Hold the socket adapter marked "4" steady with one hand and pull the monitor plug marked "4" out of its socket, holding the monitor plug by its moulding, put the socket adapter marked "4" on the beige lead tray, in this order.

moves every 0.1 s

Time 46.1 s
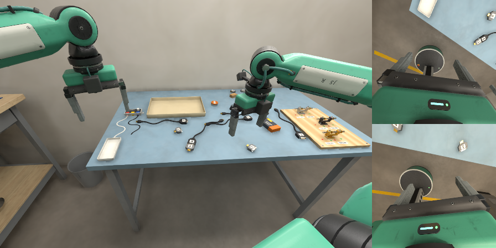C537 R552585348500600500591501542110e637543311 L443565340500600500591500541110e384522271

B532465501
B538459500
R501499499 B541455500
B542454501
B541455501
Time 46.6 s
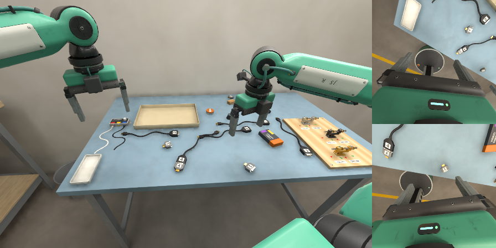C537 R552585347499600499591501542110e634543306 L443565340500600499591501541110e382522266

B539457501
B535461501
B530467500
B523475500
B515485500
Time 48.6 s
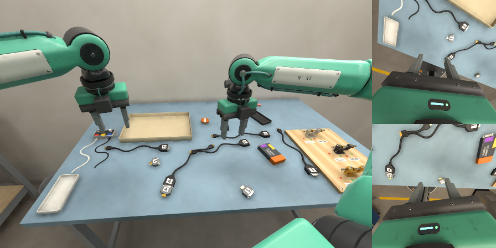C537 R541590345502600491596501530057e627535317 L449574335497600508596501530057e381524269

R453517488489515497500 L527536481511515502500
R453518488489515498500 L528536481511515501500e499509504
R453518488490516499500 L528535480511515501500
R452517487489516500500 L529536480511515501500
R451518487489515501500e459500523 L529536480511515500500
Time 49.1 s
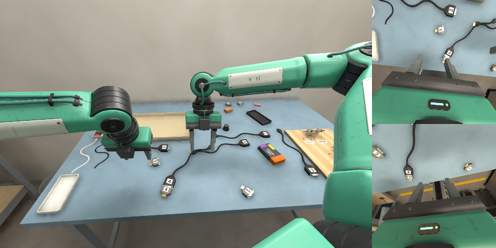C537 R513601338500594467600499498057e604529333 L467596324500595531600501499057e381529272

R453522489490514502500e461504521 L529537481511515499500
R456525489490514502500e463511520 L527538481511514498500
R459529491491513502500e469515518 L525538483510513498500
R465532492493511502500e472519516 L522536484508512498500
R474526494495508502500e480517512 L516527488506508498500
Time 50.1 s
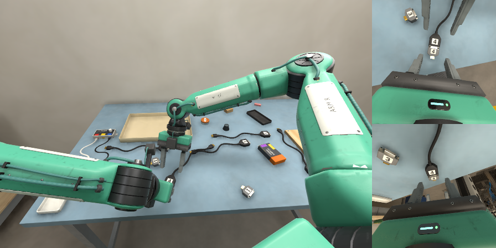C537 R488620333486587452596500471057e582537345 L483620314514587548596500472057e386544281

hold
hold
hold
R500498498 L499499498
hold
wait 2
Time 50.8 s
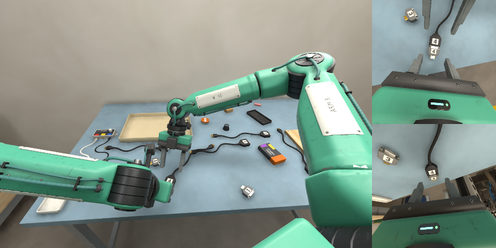C537 R488620333486587452596500471057e582537345 L482620314514587548596500472057e386544281

R499505498 L500505502
R497512496 L501511505500501500500
R496520495 L502519508
R495524493 L502524510
R496522492e489509505 L502522509
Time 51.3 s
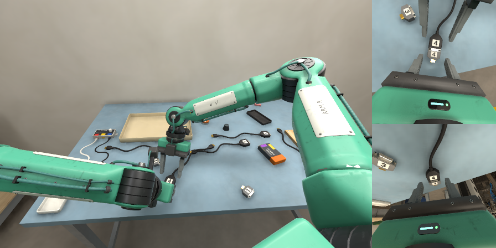C537 R487628331486587452596500471057e579541347 L483628317514587548596500471057e388551283

R497518491 L502517508
R497512492 L502512505
R498507494 L501507503
R499502497 L500503501
hold
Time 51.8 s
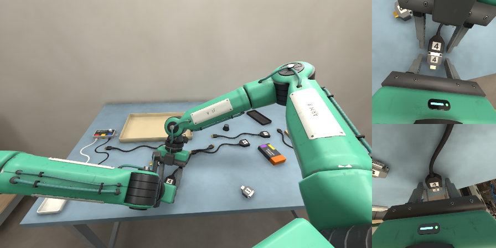C537 R486635328486587452596500471057e576544348 L484634321514587548596500471057e389556284

R500499499
hold
R500499499500500500460 L500499499500500500460
R500499499500500500460 L500499499500500500460
R500499499500500500460 L500499498500500500460
R499499499500500500461 L500499498500500500490e500497500
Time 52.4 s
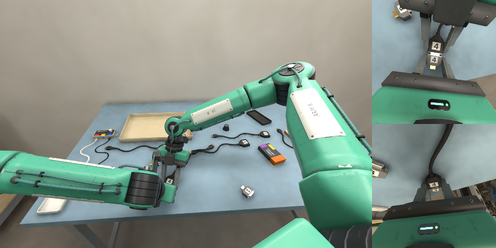C537 R486635328486587452596500471039e577544348 L484634321514587548596500471039e389556284

L500499498500500500490
R500499501 L500499499500501500490
R500499503
R501499506
R502499508 L500499497500500500500
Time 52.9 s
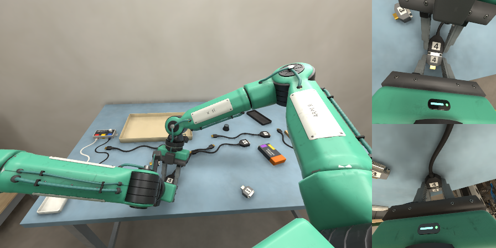C537 R486635329486586451596500471039e577545348 L484634322515586548595500470039e389555284

R503499511
R504499513 L499500494499500500500
R504499512
R502499507
hold
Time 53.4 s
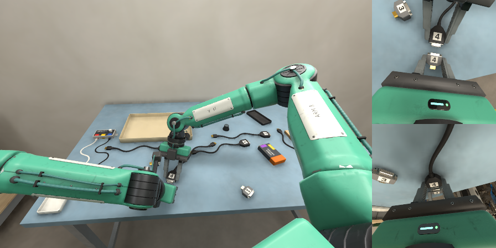C537 R487635334486587452596500471039e578545348 L484634321515587548595500470039e389555284

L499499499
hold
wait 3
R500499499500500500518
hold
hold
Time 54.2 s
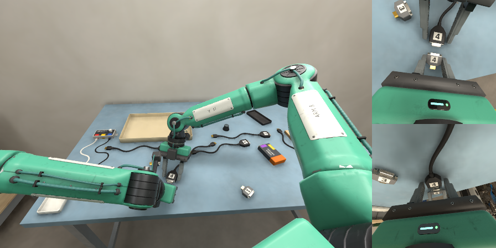C537 R488635334486587452596500471057e578545348 L484634321515587548596500470039e389555284

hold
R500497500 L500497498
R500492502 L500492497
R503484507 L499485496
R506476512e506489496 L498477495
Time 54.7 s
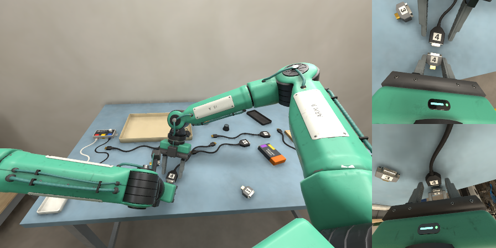C537 R488632335486587452596500471057e580544347 L484632320515587547596500470039e389553284

R511470517 L498471494
R518467522 L498468494e496478493
R525468526 L497468500e496477492
R530468528 L496470510e495480492
R531469528 L494473524e495485493
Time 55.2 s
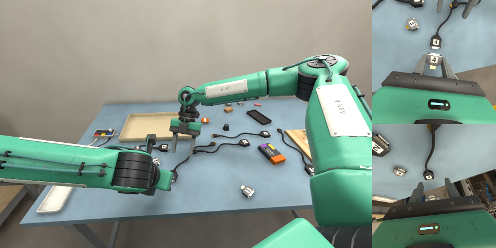C537 R499614349485587452596500471057e590538343 L482615321514587548596500470039e386541280

R530471527 L492476536e499490496
R524476522 L491482544e500496499
R517483515 L490488548e503502503
R509491507 L490493549e506506506
R503496502 L490496550e508508508
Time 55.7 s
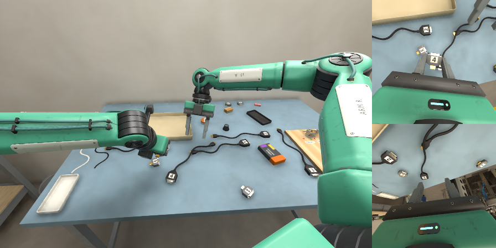C537 R511604360485587452596500471057e597536339 L478607345514587547596500470039e387539280

L490498550e511510510
L489499551e514512512
L490499551e516514513
L490499550e519514514
L490499550e522515515
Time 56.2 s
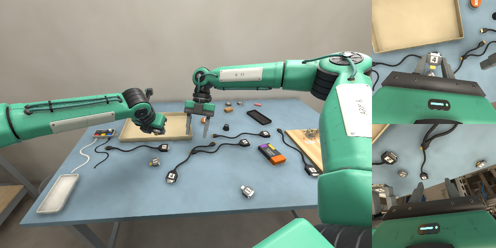C537 R511603360486587452596500471057e597535339 L473606374515587547596500470039e395545286

L490500550e526516516
L490501550e530517516
L490503549e535519517
L491510545
L493522538
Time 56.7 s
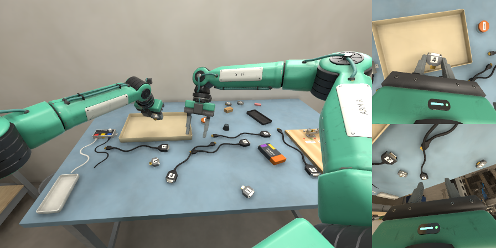C537 R511603360486587452596500471057e597535339 L467608401515587547595500470039e412554295

L494532531
L495538523
L497538514
L499534506
L499526501
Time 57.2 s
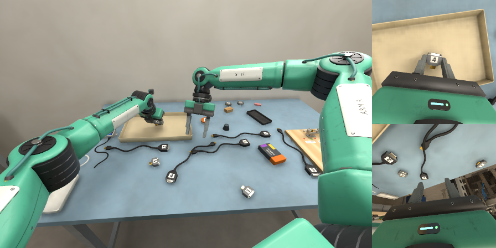C537 R511603360486587452596500471057e597535338 L465627413515587548596500470039e427569298

L500517499500500500500
L500510498
L500506497
hold
hold
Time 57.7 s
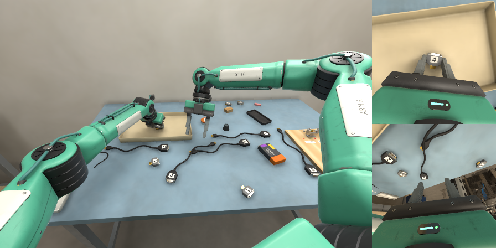C537 R511603360486587452596500471057e597535339 L465633414515586548596500470039e430573299

L500501497
hold
hold
L499499498500500500500
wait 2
L500499497
hold
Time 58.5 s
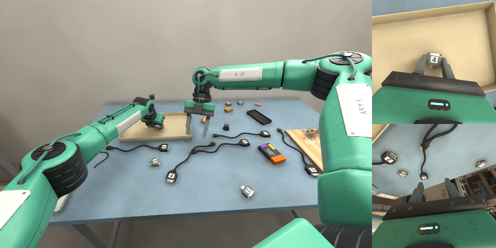C537 R511603360486587452596500471057e597535339 L465633414515586548596500470039e429573299

hold
hold
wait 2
L499499498500500500518
hold
hold
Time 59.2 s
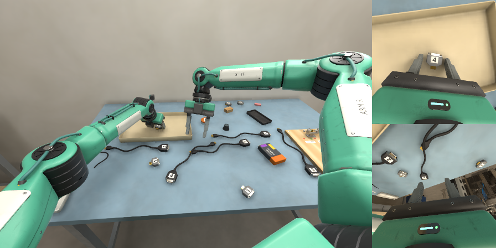C537 R511603360486587452596500471057e597535339 L465633414515587548596500470057e430573298

hold
L500495496
L500491495
L499482494
L498471493
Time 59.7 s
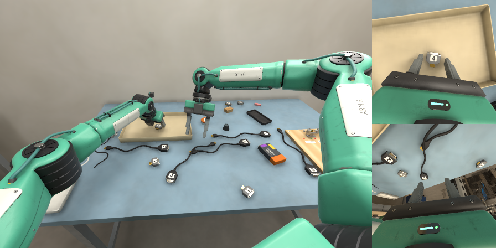C537 R511603360486587452596500471057e597535338 L465629413515587548596500470057e427571298

L497461490
L497454487
L496451484e480472495
L495452482e480470493
L495459483
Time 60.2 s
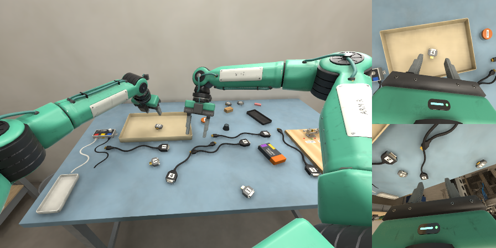C537 R511603360486587452596500471057e597535339 L463606407514586548596501471057e414556295

L496470488
L497483493
L499493496
hold
hold
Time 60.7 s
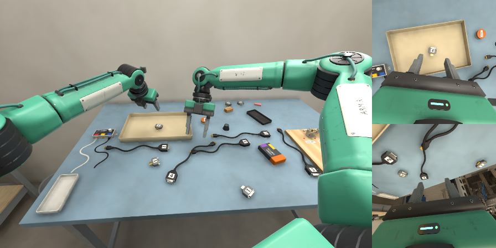C537 R511603360486587452596500471057e597535339 L462597403515587548596500470057e410551294

hold
hold
hold
hold
hold
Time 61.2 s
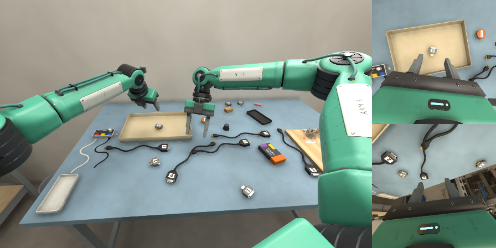C537 R511603360486587452596500471057e597535339 L462597403515587548596500470057e410551294

done
